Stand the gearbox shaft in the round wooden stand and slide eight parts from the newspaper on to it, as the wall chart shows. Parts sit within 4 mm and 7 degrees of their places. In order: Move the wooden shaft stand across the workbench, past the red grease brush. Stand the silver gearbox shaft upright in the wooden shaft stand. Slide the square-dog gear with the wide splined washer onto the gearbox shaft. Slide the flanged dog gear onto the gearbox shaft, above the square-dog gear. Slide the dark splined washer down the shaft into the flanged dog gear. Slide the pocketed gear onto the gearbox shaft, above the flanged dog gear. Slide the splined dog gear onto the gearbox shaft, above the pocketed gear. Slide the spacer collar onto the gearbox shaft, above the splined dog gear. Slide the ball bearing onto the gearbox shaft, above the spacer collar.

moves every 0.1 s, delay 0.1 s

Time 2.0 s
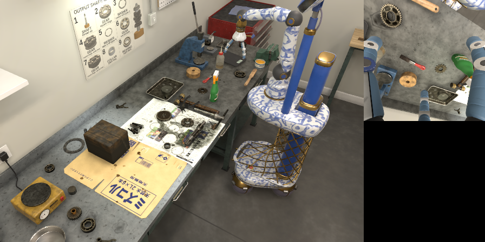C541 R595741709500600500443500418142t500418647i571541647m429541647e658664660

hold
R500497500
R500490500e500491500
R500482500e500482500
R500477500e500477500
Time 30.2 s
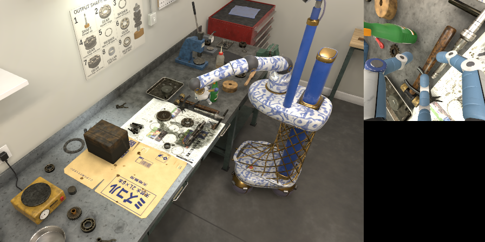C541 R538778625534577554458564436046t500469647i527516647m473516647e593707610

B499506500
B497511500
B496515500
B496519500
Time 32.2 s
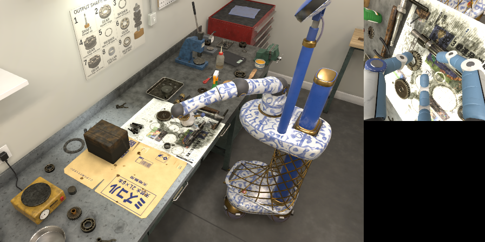C541 R514778565534577554459564435046t500469647i527516647m473516647e570707552

B493530500
B494527501
B495523501
B496519500
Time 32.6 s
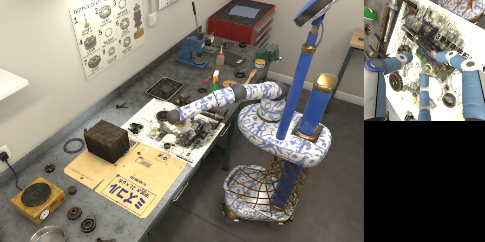C541 R510778553534577554459564435046t500469647i527516647m473516647e565707540

B496515500
B497511500
B499506500
hold
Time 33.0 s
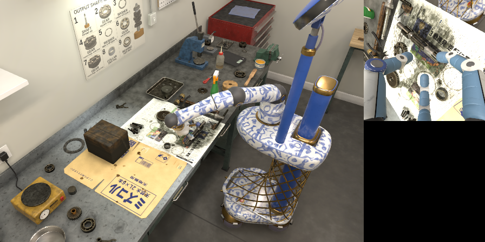C541 R507778547534577554459564435046t500469647i527516647m473516647e562707533

hold
hold
hold
hold
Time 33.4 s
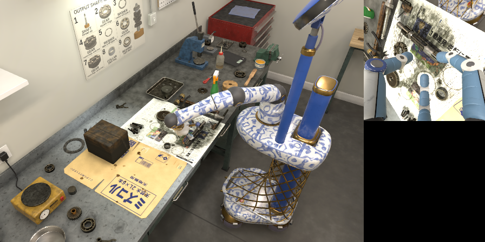C541 R507778548534577554459564435046t500469647i527516647m473516647e562707533

hold
R498511503
R496523506
R497528506500501500500
R498525504
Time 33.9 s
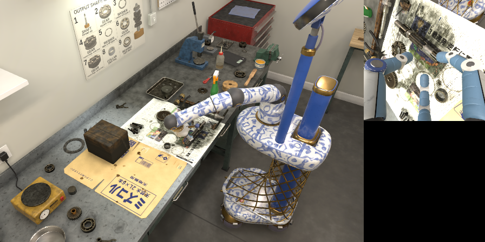C541 R507783549534577554459564435046t500469647i527516647m473516647e561710533

R500516502
hold
hold
hold
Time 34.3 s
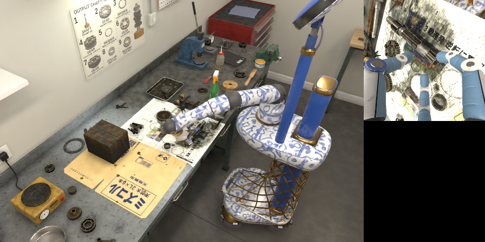C541 R506790550535577554458564436046t500469647i527516647m473516647e559714533

R501508505
R503517510
R504523513500499500500
R505523513
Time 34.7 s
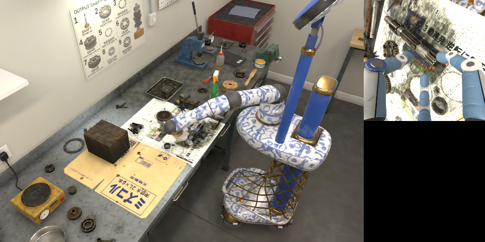C541 R507794553535577554458564436046t500469647i527516647m473516647e559715534

R504520511
R503516509
R503512507
R503510505
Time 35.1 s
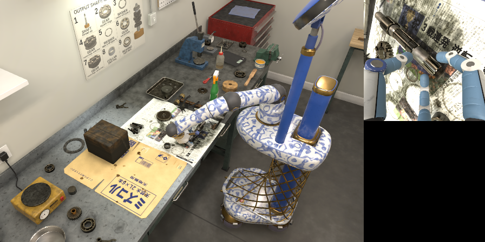C541 R508803557534577554459564435046t500469647i527516647m473516647e558716534

hold
hold
Rt500504500i498500501m502500501
Rt500506500i496499501m504499501
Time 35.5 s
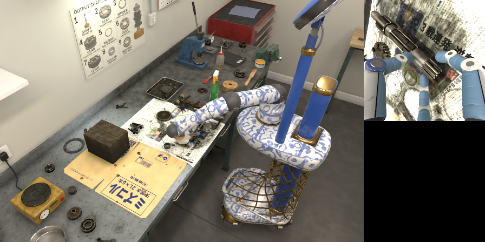C541 R509804558534577554459564435045t500469647i527514646m474514646e558716534

Rt500506499i496499500m504499500
Rt500500499i495498500m505498500
Ri495498500m505498500
R500501500i495498500m504497500
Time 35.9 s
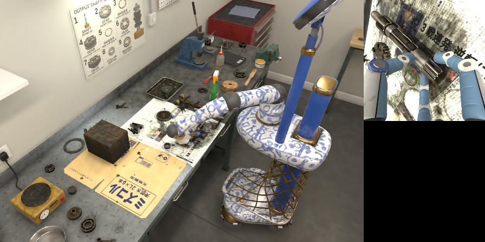C541 R509804558534577554459564435036t500472647i522512647m479512647e558716534

Ri498499500m505497500
Rm501499499
Rt500510497i487493494m513493494
Rt500519492i475487485m524487485
Rt500521490i472485482m527485482
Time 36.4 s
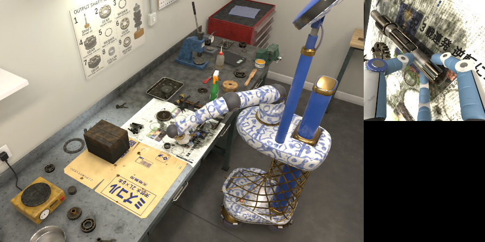C541 R509804558534577554459564435031t500473646i520510647m482510646e558716534

Rt500522490i470484480m529484480
Rt500522491i469483479m530484479
Rt500521491
Rt500520491m530484478
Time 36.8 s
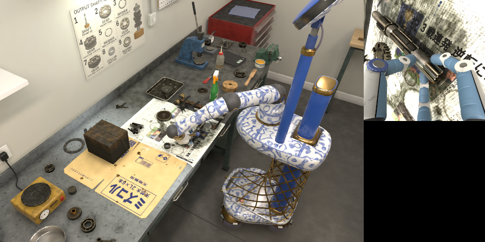C541 R509804558534576555459565436028t500476644i519510646m483510646e558717534

R500499500
R501492502
R502482503498500501500t500517493i471485481m528485481
R503473506497500502500t500510497i477488486m523489486e509474499
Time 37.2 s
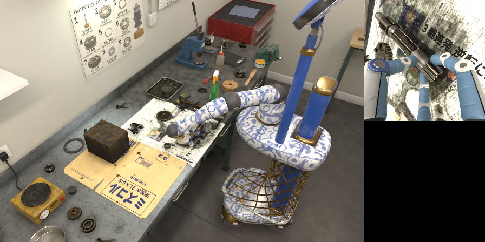C541 R510801559534576555459565436025t500480643i519510646m483509646e559714534

R504468508496500502500t500509496i473487483m527487483e512468501
R507461511495500503500t500510496i470486480m530486480
R510456516493500504500t500511495i467485477m533486477
R513456520491500506500t500509496i467486477
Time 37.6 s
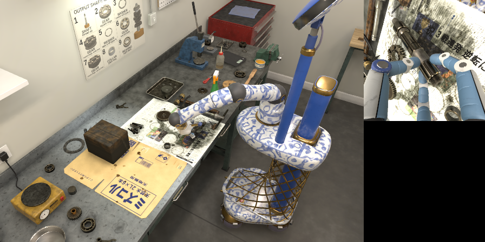C541 R511789562531581550457559432021t500484642i519509646m482508646e563703534

R515458524490500506500i466486477m534488476
R517461528489500507500i466487477
R519464531488500507500i466488477m534489476
R521469534488500507500t500506497m534490476
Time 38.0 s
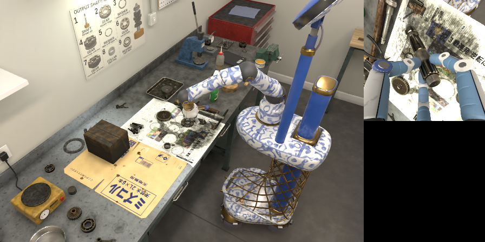C541 R519771574521592534451540422020t500485642i518508646m483507646e578675548

R521473536487500508500i466489478m534490477
R523477538487500508500t500505498m534491478e535468537
R524480539487500508500i466490478m534491477e535473536
R523481538487500508500t500505498e534478535
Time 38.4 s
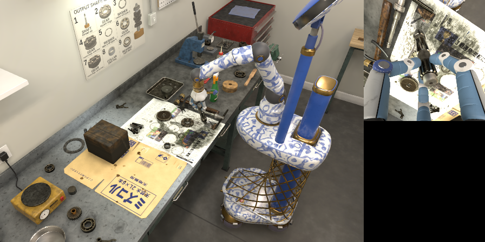C541 R527763587511598518448521417020t500485642i519508646m483507646e589663560

R520478535488501507500t500504498i465490477m535491476
R513465522492501505500
R508454510496501503500m535492476
R514456511500504502500t500504498m536492476
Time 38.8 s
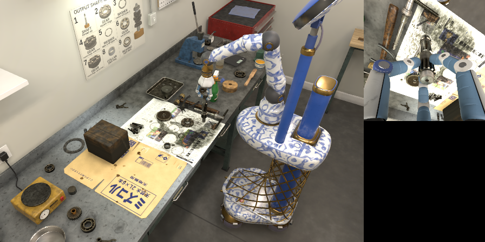C541 R534752598501600502446503416020t500485642i519508646m483507646e602655573

R524464520502509502500t500503499i465491477m536492475
R534478530505513501500t500502499m536493476
R541491535507515501500
R543498538507517501500i465492477
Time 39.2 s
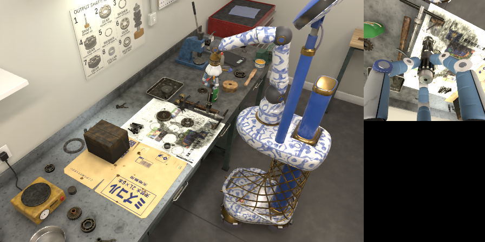C541 R548741609499600508433505426021t500484643i519508646m483508646e622652582

R543499539507517501500t500502499
R540499541508517502500t500501500i464492477
R537499542508517502500m536493475e530503510
R534498545508517502500t500501500
